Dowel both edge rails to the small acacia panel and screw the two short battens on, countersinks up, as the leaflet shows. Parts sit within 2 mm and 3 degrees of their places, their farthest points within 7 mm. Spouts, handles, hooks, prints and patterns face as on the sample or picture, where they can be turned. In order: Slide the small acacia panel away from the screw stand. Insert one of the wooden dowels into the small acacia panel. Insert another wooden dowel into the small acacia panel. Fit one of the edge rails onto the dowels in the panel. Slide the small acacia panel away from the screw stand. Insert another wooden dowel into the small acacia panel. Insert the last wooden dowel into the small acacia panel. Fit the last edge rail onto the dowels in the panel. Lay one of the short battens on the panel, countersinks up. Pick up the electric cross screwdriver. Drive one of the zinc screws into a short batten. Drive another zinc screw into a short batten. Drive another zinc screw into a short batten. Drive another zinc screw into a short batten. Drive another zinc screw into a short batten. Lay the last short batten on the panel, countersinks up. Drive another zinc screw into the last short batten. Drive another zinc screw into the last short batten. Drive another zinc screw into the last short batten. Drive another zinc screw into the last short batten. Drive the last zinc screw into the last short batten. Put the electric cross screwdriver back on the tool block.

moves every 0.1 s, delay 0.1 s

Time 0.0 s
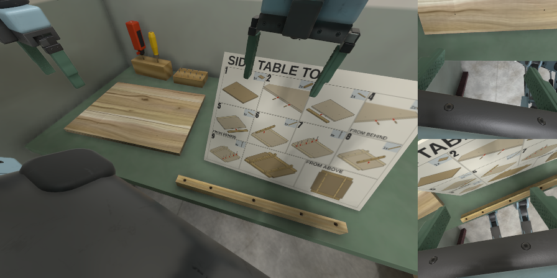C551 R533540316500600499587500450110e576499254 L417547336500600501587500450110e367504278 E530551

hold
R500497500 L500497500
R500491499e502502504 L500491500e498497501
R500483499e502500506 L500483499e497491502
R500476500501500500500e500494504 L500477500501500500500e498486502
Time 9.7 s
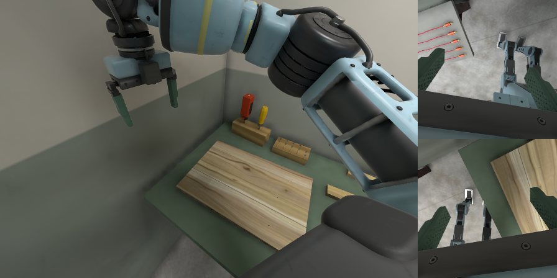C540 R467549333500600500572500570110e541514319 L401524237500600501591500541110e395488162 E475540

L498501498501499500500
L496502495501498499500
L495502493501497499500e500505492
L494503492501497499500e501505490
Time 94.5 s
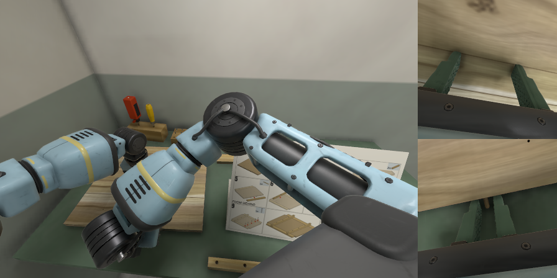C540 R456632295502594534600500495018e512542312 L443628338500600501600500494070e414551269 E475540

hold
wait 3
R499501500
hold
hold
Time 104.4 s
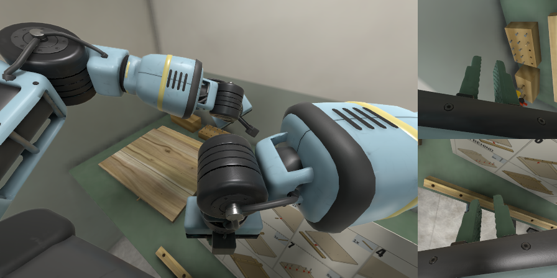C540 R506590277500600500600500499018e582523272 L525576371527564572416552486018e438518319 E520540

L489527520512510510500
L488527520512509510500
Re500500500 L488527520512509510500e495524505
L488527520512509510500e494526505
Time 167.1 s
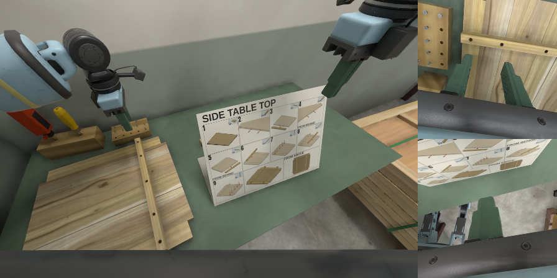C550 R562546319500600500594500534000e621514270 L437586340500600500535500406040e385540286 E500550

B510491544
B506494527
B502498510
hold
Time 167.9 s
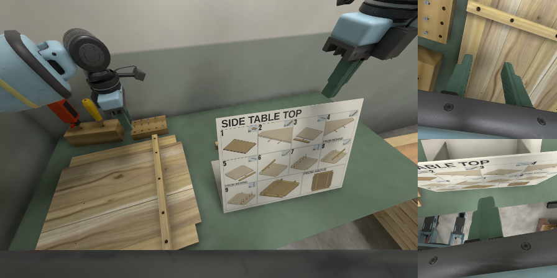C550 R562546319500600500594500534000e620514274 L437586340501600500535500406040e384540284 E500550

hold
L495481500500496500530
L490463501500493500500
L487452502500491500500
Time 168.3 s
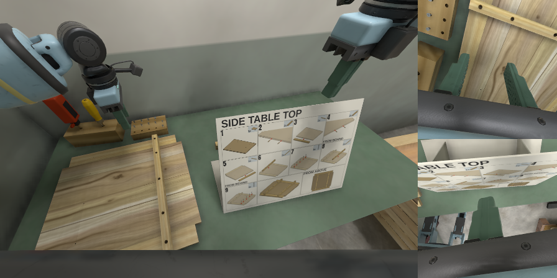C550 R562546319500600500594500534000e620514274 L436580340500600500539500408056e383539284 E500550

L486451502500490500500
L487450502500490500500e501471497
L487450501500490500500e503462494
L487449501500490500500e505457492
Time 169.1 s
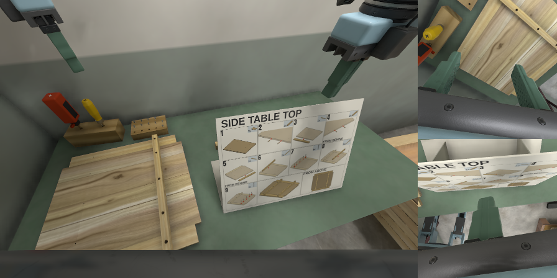C550 R562546319500600500594500534000e620514274 L424536342501600500565500424070e386511279 E500550

L484451503500489501500e518475497
L479455504500487501500e522466494
L473461505500486500500e525465493
L463475508500484500500e523477497
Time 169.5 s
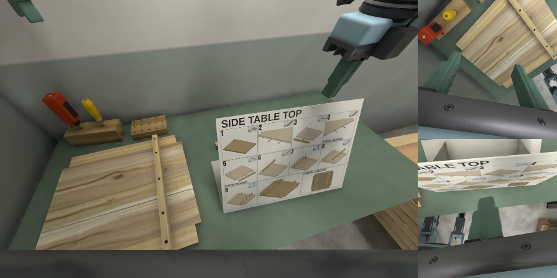C550 R562546319500600500594500534000e620514274 L415516343501600500578499437070e395499278 E500550

L455491512500483500500e519492505
L454509513500485501500
L456523513500487501500
L458532513500488501500
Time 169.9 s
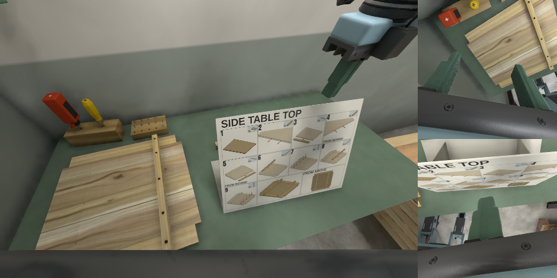C550 R562546319500600500594500534000e620514274 L397514348500600500590499457070e402494279 E500550

L461535512501489500500
L464537509500489500500
L467540507500488501500
L473544504500488501500
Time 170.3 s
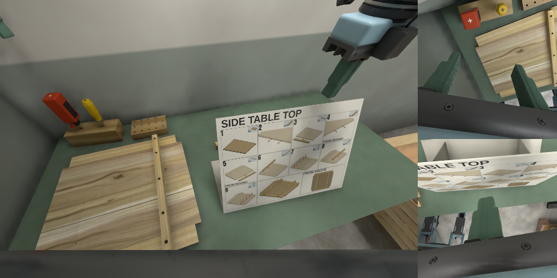C550 R562546319500600500594500534000e620514274 L380530353501600500596499473070e398503283 E500550

L478546500500488500500e471515487
L486548496500488500500e469513481
L493550491500488500500e466516478
L499551488500489500500e467520478
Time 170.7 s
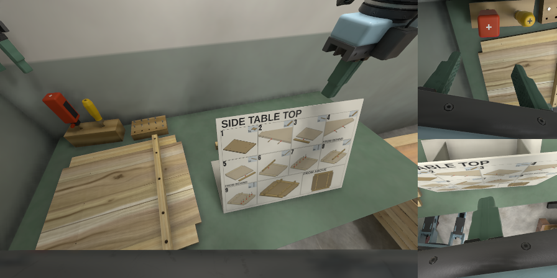C550 R562546319500600500594500534000e620514274 L372551352500600500600500491070e387510279 E500550

L504549486500490500500
L507549485500490500500
L507548484500490500500e478524482
L506544486500490500500e483522485
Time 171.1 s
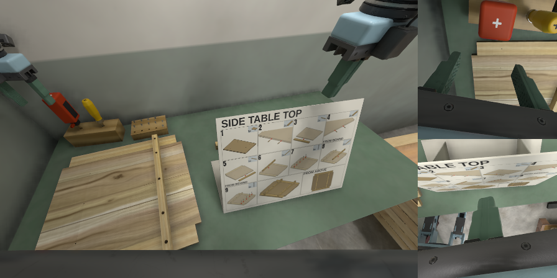C550 R562546319500600500594500534000e620514274 L374573346500600500600500507070e374519270 E500550

L505536489500492500500e489515490
L504521493500496500500e494508494
Le498502498
hold
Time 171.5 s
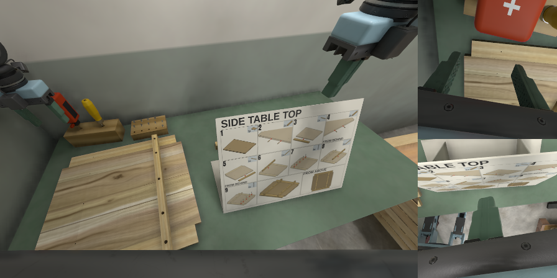C550 R562546319500600500594500534000e620514274 L375585342500600500599500517070e368526265 E500550

hold
L495503514500500499500
L492505527
L494506530
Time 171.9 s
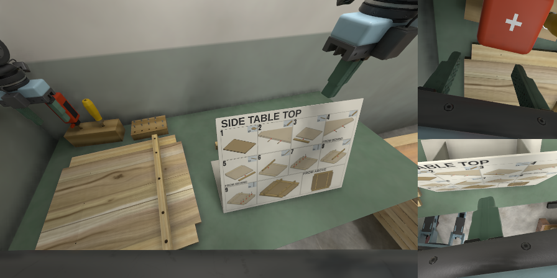C550 R562546319500600500594500534000e620514274 L374586346501600500599499517070e370526267 E500550

L495505526
L495504523
L496504521
L498503513
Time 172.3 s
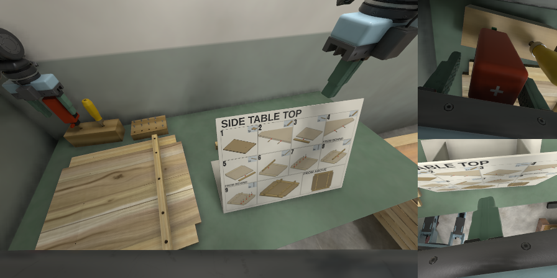C550 R562546319500600500594500534000e620514274 L372588357501600500599499517070e379529279 E500550

L499501505
hold
L500500500501500500460
L500500500501500500460
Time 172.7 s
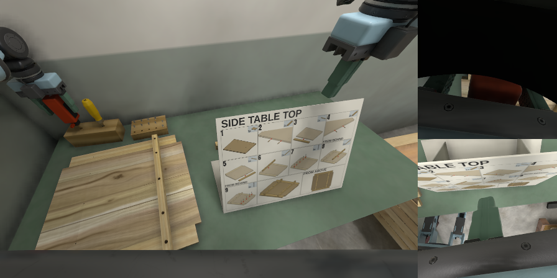C550 R562546319500600500594500534000e620514274 L372589359501600500599499517070e383531283 E500550

L500500500500500500460
L500500500500500500460
L500500500500500500460
L500500500500500500490
L500500500500500500490
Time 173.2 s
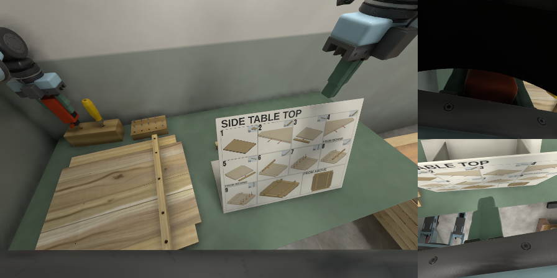C550 R562546319500600500594500534000e620514274 L372589359501600500599499517042e383530283 E500550

L500500500500500500490
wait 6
L500485500
L500471500e503485501
L500463500e507481502
L501464499
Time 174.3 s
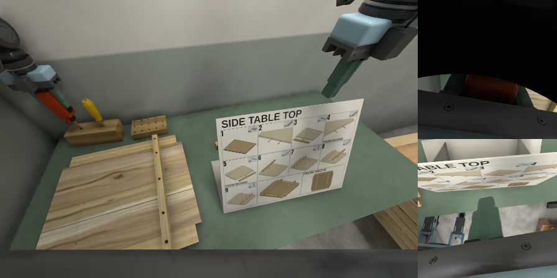C550 R562546319500600500594500534000e620514274 L372582359501600500599499517042e383528283 E500550

L500471499
L501475498
L505477486
L512475476
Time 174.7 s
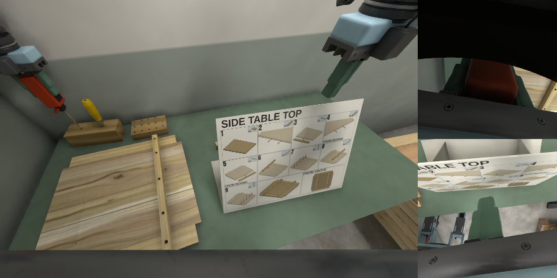C550 R562546319500600500594500534000e620514273 L372569358501600500599499517042e385522283 E500550

L528480480500499500500
L546487492500498500500e498488493
L555493502499497500500e509489504
L555496507499497500500e515491510
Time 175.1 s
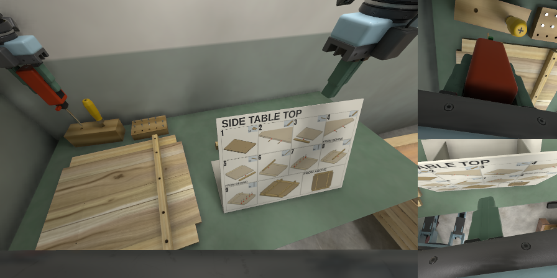C550 R562546319500600500594500534000e620514274 L387562352500600501598500519042e379516275 E500550

L551502514500497500500e521496518
L547510522500497500500e528502524
L541513531500498499500e537506531
L534515536500498499500e543510532
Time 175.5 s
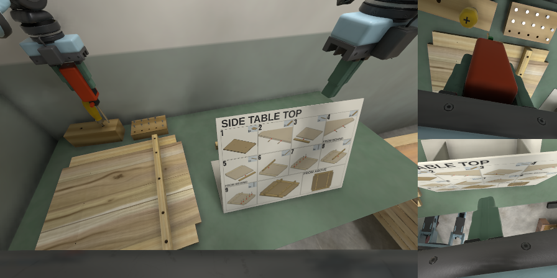C550 R562546319500600500594500534000e620514274 L409564359500600500597500523042e388514282 E500550

L523520530500498500500
L512522520
L503514510501499500500
L500504503
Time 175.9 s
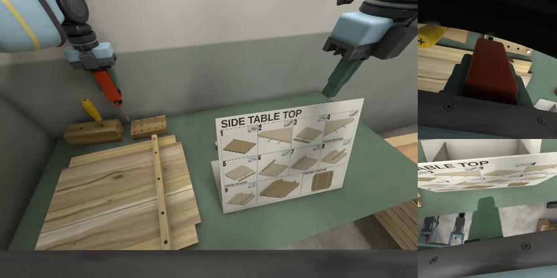C550 R562546319500600500594500534000e620514273 L417573370501600499597500525042e404520293 E500550

hold
hold
L506508497500500501500
L510516494
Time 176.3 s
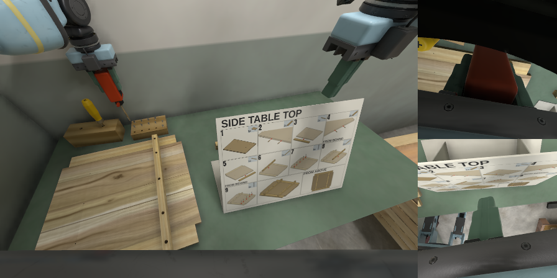C550 R562546319500600500594500534000e620514274 L418574370501600500597499526042e404521294 E500550

L507514495
L502508498
L500506500
L500506500
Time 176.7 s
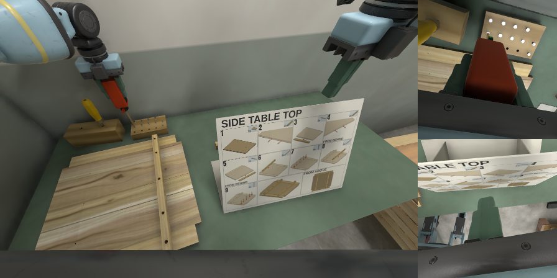C550 R562546319500600500594500534000e620514274 L420580369500600500597500526042e402522293 E500550

hold
hold
hold
hold
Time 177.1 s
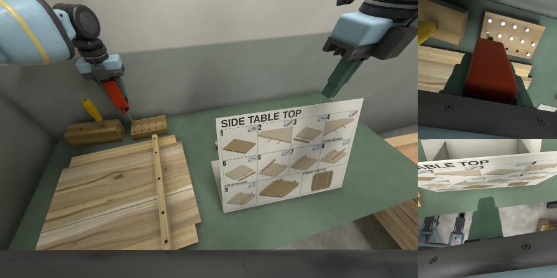C550 R562546319500600500594500534000e620514274 L420580369500600501597500526042e402523294 E500550

hold
hold
L499491500
L499478500
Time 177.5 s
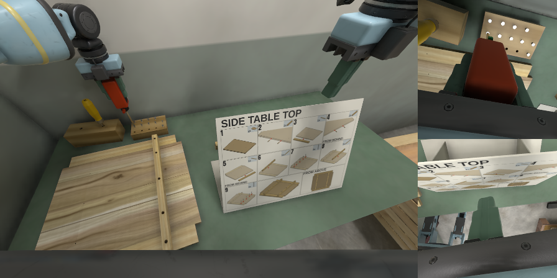C550 R562546319500600500594500534000e620514274 L420580369500600500597500526042e402523294 E500550

L500468500e507483499
L501470499
L501481500
L500494500
